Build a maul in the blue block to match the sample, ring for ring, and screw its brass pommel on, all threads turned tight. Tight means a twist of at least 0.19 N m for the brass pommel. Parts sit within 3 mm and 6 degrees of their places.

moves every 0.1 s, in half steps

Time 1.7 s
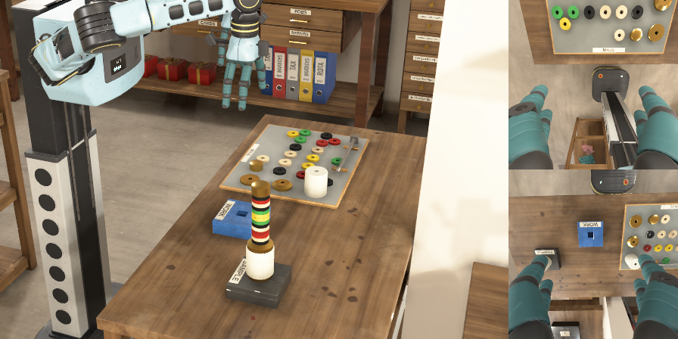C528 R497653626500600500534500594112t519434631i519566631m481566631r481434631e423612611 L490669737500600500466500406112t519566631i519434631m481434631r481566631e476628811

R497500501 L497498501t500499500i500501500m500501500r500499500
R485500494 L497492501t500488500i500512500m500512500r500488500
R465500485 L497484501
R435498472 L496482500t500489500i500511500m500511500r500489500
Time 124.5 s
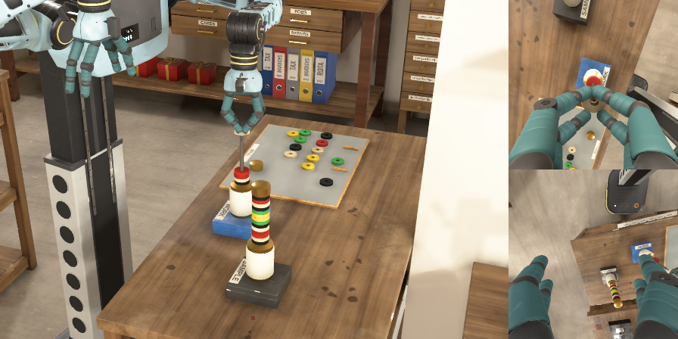C528 R430626576500600500552500586112t519434631i519566631m481566631r481434631e361605581 L497673625499599488400500509000t520506628i519492629m481490629r481513630e509623707

L499520506
L499522506
L499524506
L500524504502500501500
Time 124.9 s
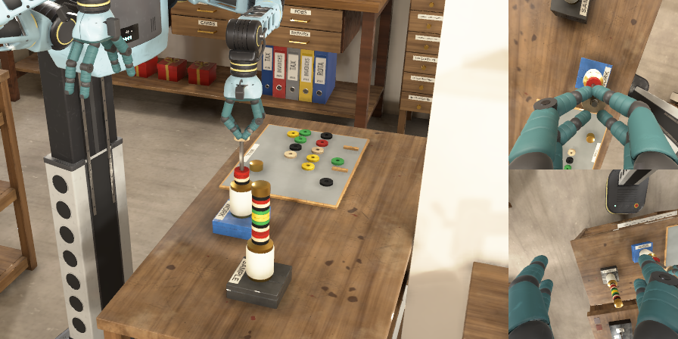C528 R429626576500600500552500585112t519434631i519566631m481566631r481434631e361605581 L497676625499599488400500510000t520506628i519492629m481489629r481513630e509625707

L498526503503500499500
L497536501507500500500e488508484
L498550499510500499500e483512477
L498566499513500498500e478520471
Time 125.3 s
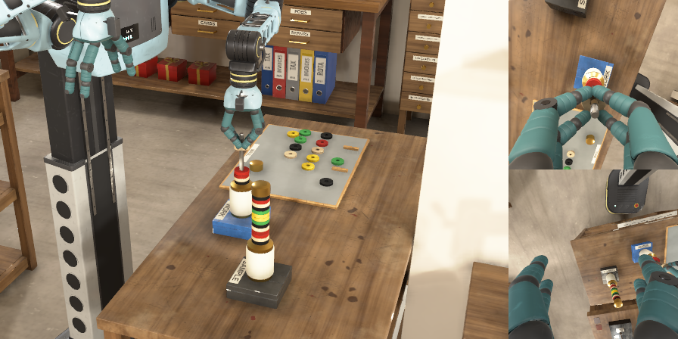C528 R429626576500600500552500585112t519434631i519566631m481566631r481434631e361605581 L497683625499600492400500510000t520506628i519492629m481489629r481513630e508627705

L498572499514500499500e472526468
L498560499512500500500
L499540502507500500500
L499518502
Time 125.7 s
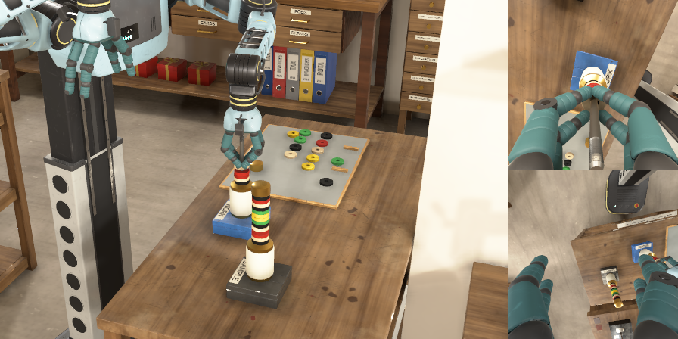C528 R430626576500600500552500585112t519434631i519566631m481566631r481434631e361605581 L497694624499600500400499510000t520506628i519492629m481490629r481513630e504631700

L498506503
hold
hold
hold
L498498503500502500500t499495498i500513493m500515493r500481491
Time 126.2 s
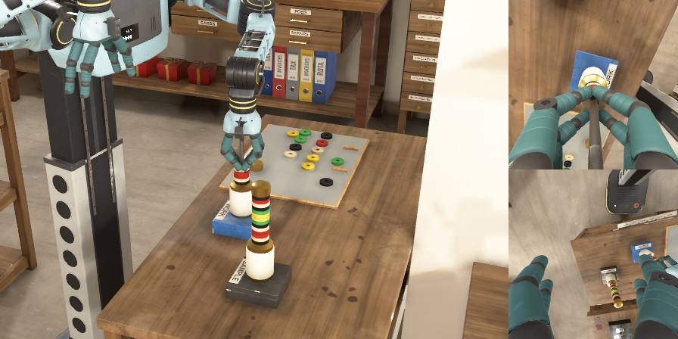C528 R430626576500600500552500585112t519434631i519566631m481566631r481434631e361605581 L497695624500600500400500510000t520506628i519492629m481489629r481513630e503632700

L498498503500504500500t499504501i500502498m500504498r500493496
L500498504500506500500t499514503i500489502m500491501r500506500
L500498504500506500500t499518503i500484502m500486502r500511501
L500496504500506500500t499514502i500483503m500485502r500513502
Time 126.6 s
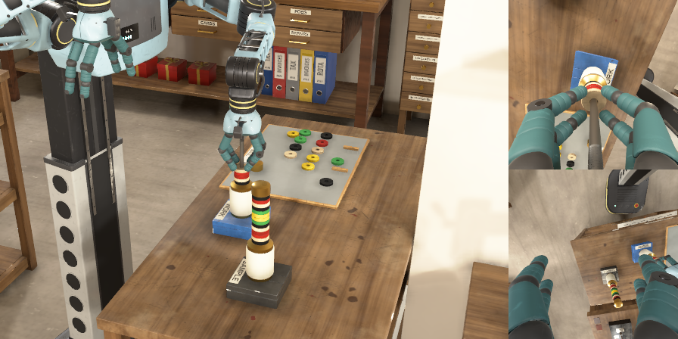C528 R429626576500600500552500585112t519434631i519566631m481566631r481434631e361605581 L497695624500600500401500513016t519517630i519485630m481484630r481516630e503632700

L498494503500506500500i500490501m500492501r500508501
L500478504i500496500
L499460513
L503458548
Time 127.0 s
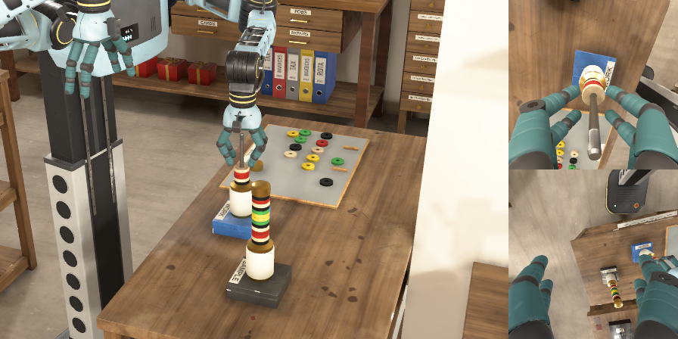C528 R429626576500600500552500585112t519434631i519566631m481566631r481434631e361605581 L496691625500600500401500515032t519524631i519476631m481476631r481524631e504630701

L508468586
L520490613e556496599
L534506621500500500500e550496605
L556528608
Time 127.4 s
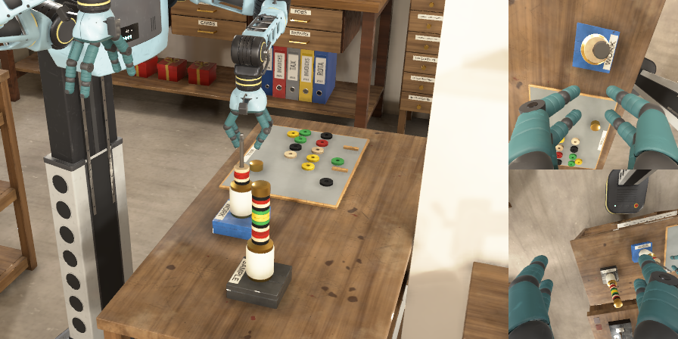C528 R430626576500600500552500585112t519434631i519566631m481566631r481434631e361605581 L501689643500600499401501515032t519524631i519476631m481476631r481524631e514629717

L574544589
L588556571
L594562561
L598564559
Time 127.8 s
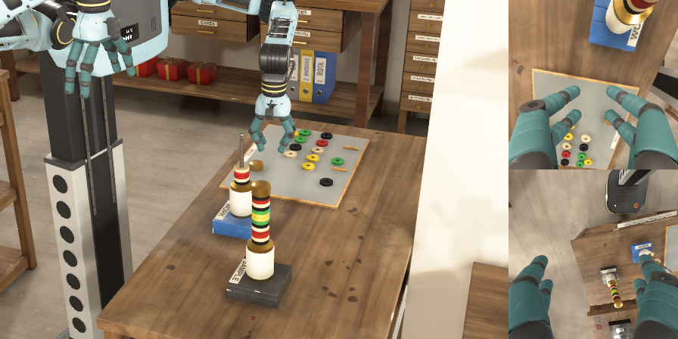C528 R429626576500600500552500585112t519434631i519566631m481566631r481434631e361605581 L516699655499600500401500515032t519524631i519476631m481476631r481524631e517632730

L599564557
L599564557
L597564556501502498500e498516520
L597564556e497518510
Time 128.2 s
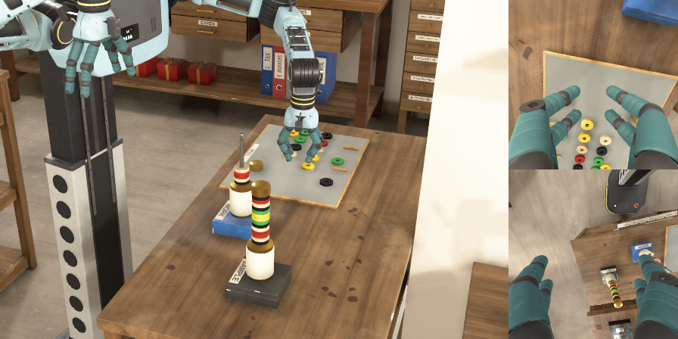C528 R430626576500600500552500585112t519434631i519566631m481566631r481434631e361605581 L534711665499600500401499516032t519524631i519476631m481476631r481524631e517636736

L595564552e495518501
L584568546
L570570538
L547566527
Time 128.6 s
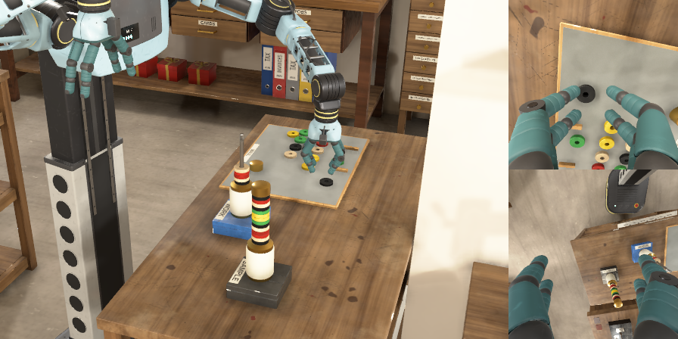C528 R430626576500600500552500585112t519434631i519566631m481566631r481434631e361605581 L549723672499600501401499516032t519524631i519476631m481476631r481524631e516640735

L525556517
L509536508
L501516503
hold
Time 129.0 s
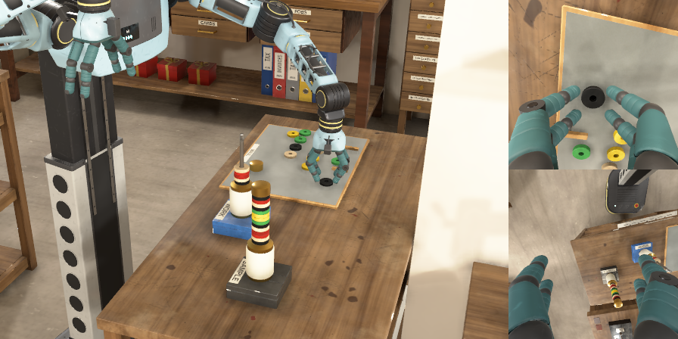C528 R430626576500600500552500585112t519434631i519566631m481566631r481434631e361605581 L552729673499600501401499516032t519524631i519476631m481476631r481524631e514644733

hold
L499498502498500499500
hold
hold
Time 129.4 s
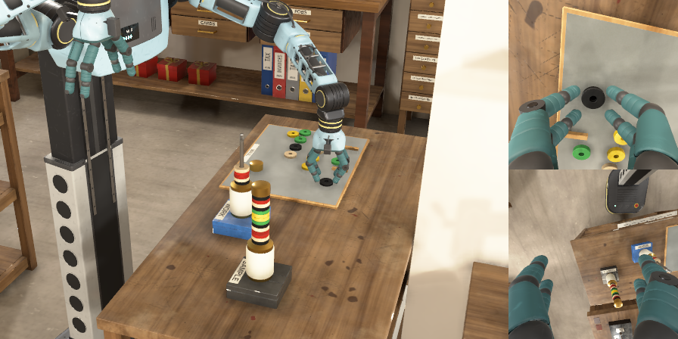C528 R430626576500600500552500585112t519434631i519566631m481566631r481434631e361605581 L552729673500600500401500516032t519524631i519476631m481476631r481524631e514644733

hold
hold
hold
L497498501
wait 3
L500512504t500495500i500504500m500504500r500495500
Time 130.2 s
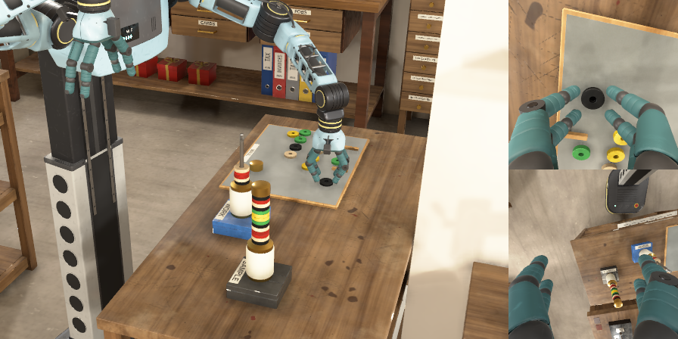C528 R430626576500600500552500585112t519434631i519566631m481566631r481434631e361605581 L551729673500600500401500516032t519524631i519476631m481476631r481524631e514644733

L499524506
L499524506m500504500r500495500
Lt500495500i500504500m500504500r500495500
Lm500504500r500495500
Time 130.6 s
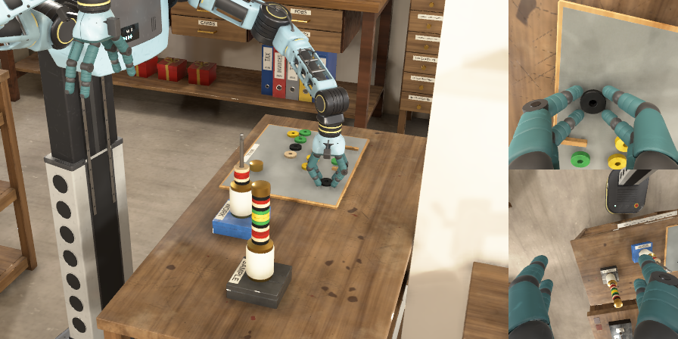C528 R429626576500600500552500585112t519434631i519566631m481566631r481434631e361605581 L551732673500600500401500516023t519519631i519480631m481480631r481519631e514646732

Lt500495500i500504500m500504500
Lt500495500i500504500m500504500r500495500
Lt500495500m500504500r500495500
Lt500501500i500499500m500499500r500495500
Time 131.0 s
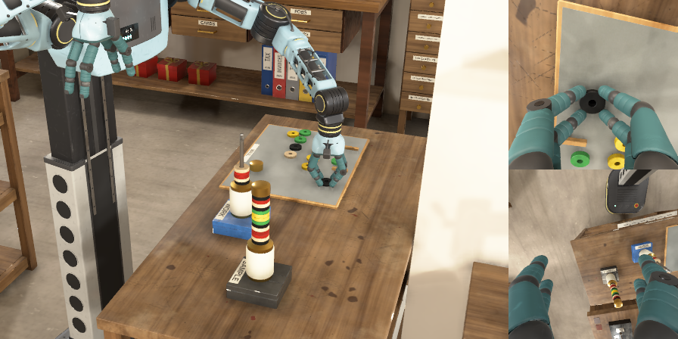C528 R429626576500600500552500585112t519434631i519566631m481566631r481434631e361605581 L551732673500600500401500516014t519514631i519483631m481483631r481516631e513646732

Lt500497498i500504498m500505498r500495498
Lt500491496i500514495m500514494r500487494
Lt500485494i500522491m500523490r500479490
L499500502t500486494i500522490m500522490r500478489
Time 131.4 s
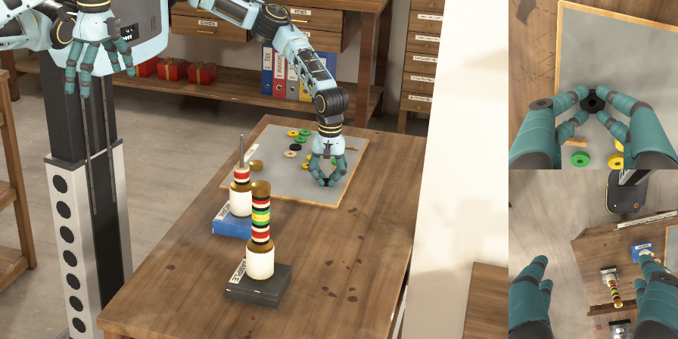C528 R429626576500600500552500585112t519434631i519566631m481566631r481434631e361605581 L551732673500600500401500516004t519509629i519489629m481488629r481510629e514645732

L499498502
L497482501
L492458498
L476430486
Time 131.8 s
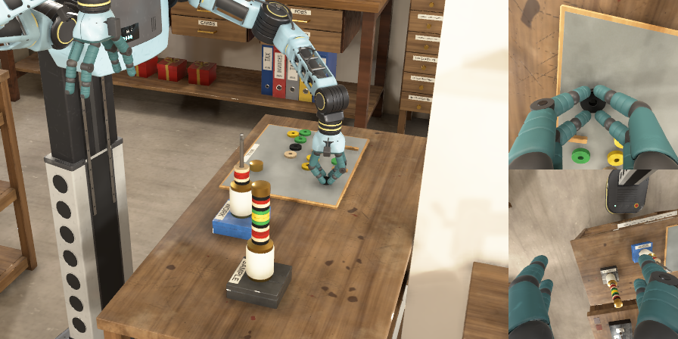C528 R430626576500600500552500585112t519434631i519566631m481566631r481434631e361605581 L551729673500600500401500516003t520508629i519489629m481490629r481510629e514644733

L458412473497498501500e518458522
L440406461495496501500
L430406453
L425408450496498502500
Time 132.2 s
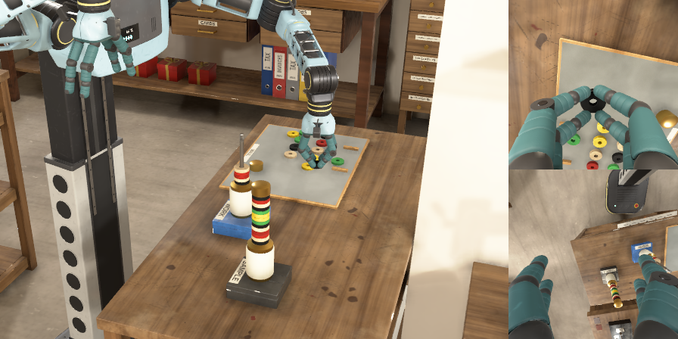C528 R429626576500600500552500585112t519434631i519566631m481566631r481434631e361605581 L542714667500600498401501515003t520508629i519489629m481490629r481510629e517637737

L424406447495498501500
L423408449494496503500
L423408449e504466477
L423408449496496502500e503462467
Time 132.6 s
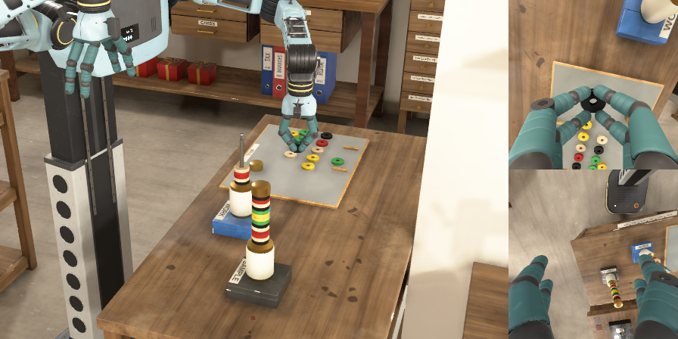C528 R430626576500600500552500585112t519434631i519566631m481566631r481434631e361605581 L530700658500600494401501513002t520508629i519489629m481490629r481510629e518632736

L422408448495498501500
L423408449495498501500
L423408449494498503500
L424408447494496503500
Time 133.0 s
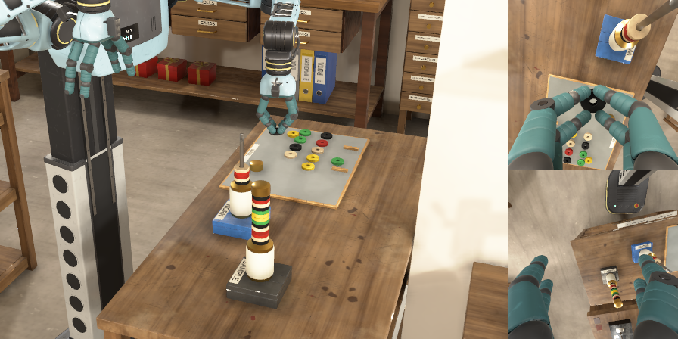C528 R429626576500600500552500586112t519434631i519566631m481566631r481434631e361605581 L515682648500600491401501511002t520508629i519489629m481490629r481510629e518626729

L424414447
L428426445496498502500
L434442442497498501500
L447464448e480480442
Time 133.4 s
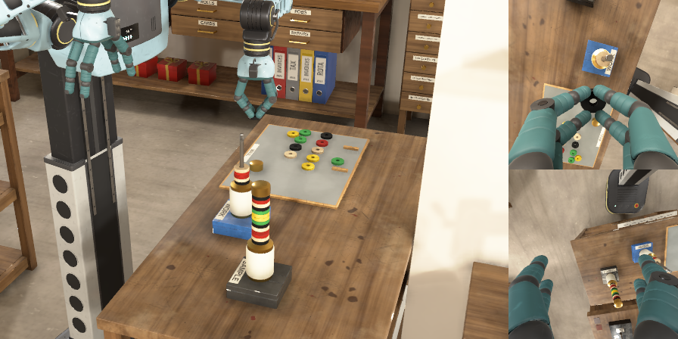C528 R429626576500600500552500585112t519434631i519566631m481566631r481434631e361605581 L504669639499599489400500510002t520508629i519489629m481490629r481510629e515621719

L463480460e481486457
L477492475e487494470
L486496488e491498483
Le496500491
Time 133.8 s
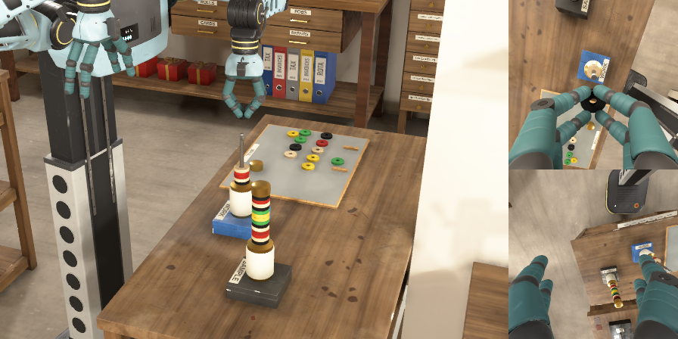C528 R429626576500600500552500585112t519434631i519566631m481566631r481434631e361605581 L497666632499599489400500509002t520508629i519489629m481490629r481510629e513619713

L497498501
hold
hold
hold
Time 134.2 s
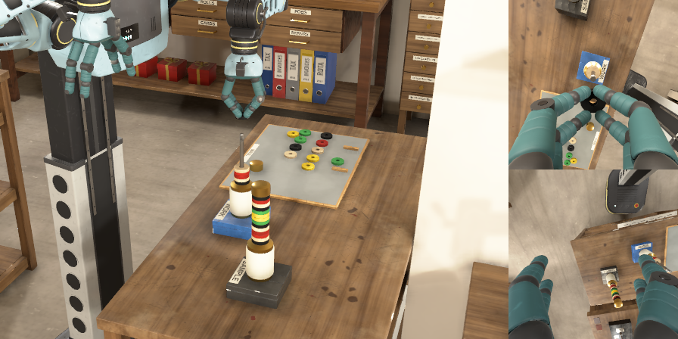C528 R429626576500600500552500585112t519434631i519566631m481566631r481434631e361605581 L497665631499599488400500509002t520508629i519489629m481490629r481510629e512619712

L497510477
L495522456
L496526459
L497524477
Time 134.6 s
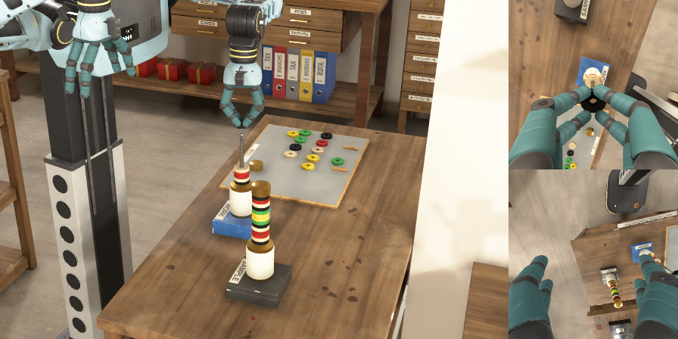C528 R429626576500600500552500585112t519434631i519566631m481566631r481434631e361605581 L496669625499599489400500509002t520508629i519489629m481490629r481510629e509620707

L498520496
L500518504
L500518507
L500518507
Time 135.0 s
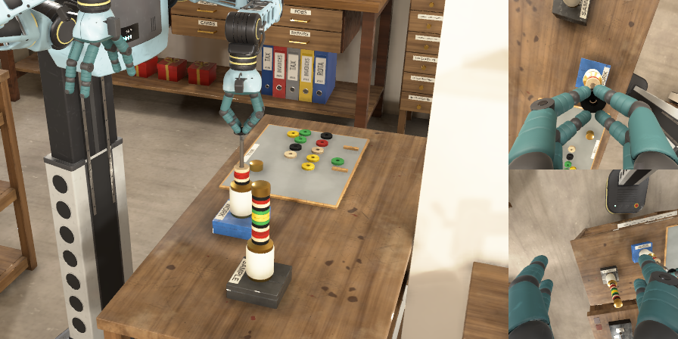C528 R430626576500600500552500586112t519434631i519566631m481566631r481434631e361605581 L496673625499599488400500509002t520508629i519489629m481490629r481510629e509622706

L499520506
L499520506
L499522506
L499522506
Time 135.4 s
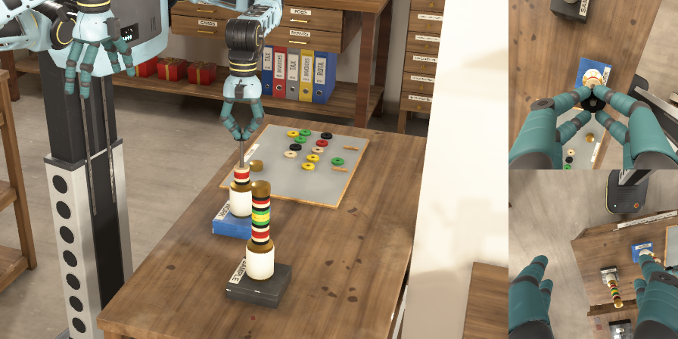C528 R429626576500600500552500585112t519434631i519566631m481566631r481434631e361605581 L496676625499599488400500509002t520508629i519489629m481490629r481510629e509624707

L498524503
L499528502503500499500
L497538501507500500500e488510481
L498548499512500500500e482512476
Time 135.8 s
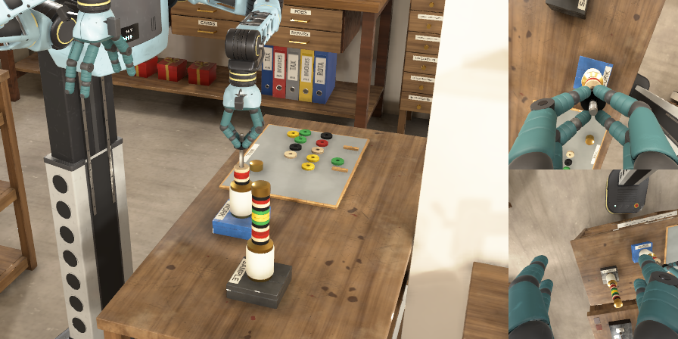C528 R430626576500600500552500585112t519434631i519566631m481566631r481434631e361605581 L496682625499600491400500509002t520508629i519489629m481490629r481510629e509626706

L498556499513500498500e479514469
L498560499513500498500
L497548501510500499500
L499532502507500500500
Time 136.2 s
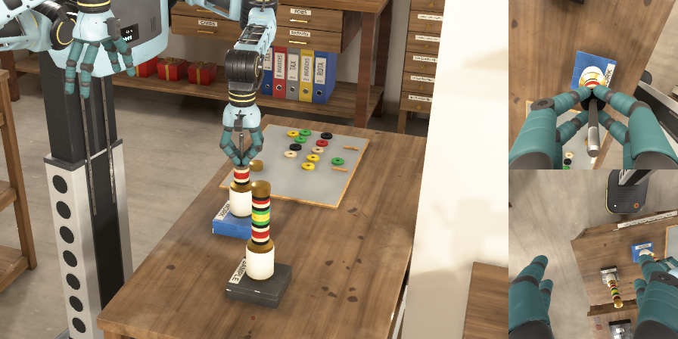C528 R429626576500600500552500585112t519434631i519566631m481566631r481434631e361605581 L496692624500600499400500509002t520508629i519489629m481490629r481510629e505629701

L499514502
hold
hold
hold
L498498503500502500500t499492496i500515493m500514493r500484492
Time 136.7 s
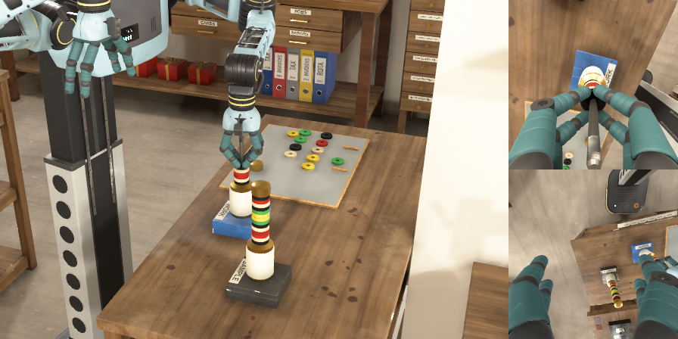C528 R429626576500600500552500585112t519434631i519566631m481566631r481434631e361605581 L496693624500600500400500509002t520508629i519489629m481490629r481510629e504630700

L498498503500504500500t499502500i500504498m500504498r500495497
L498498503500506500500t499512502i500492502m500491502r500509501
L499498502500508500500t499516503i500487503m500486503r500514502
Lt499514502i500485502m500484502r500515502
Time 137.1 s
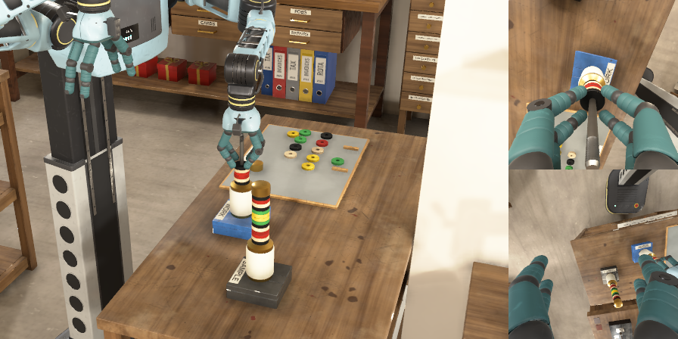C528 R429626576500600500552500585112t519434631i519566631m481566631r481434631e361605581 L496693624500600500401500513022t519520631i519481631m481481631r481519630e504630700

L500494504500506500500i500491501m500491501r500509501
L499476506t499502500i500497500m500497500r500503500
L501458514
L504458549
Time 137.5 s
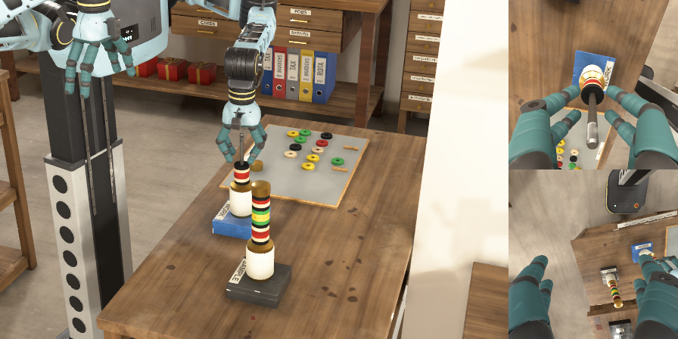C528 R429626576500600500552500585112t519434631i519566631m481566631r481434631e361605581 L496689625500600500401500515032t518524631i519476631m481476631r481524631e504628701

L507470587
L518488617e558490603
L529502625
L549520620
